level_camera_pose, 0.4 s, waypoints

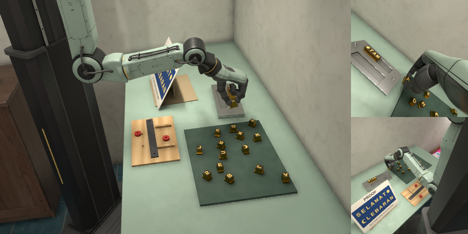R 155 666 1060, 6 100 2, 97 -7 22, 4, tips 20 41 148, 21 74 150, 8 53 76, -13 51 67. Base. Camera 757, -5 56 83, 100 8 0
R539667515506600502597493522004t500500500i500500500m500500500r500500500 B500500500

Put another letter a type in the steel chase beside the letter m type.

R542667537510600501599490503000t501509498i501491498r500500501
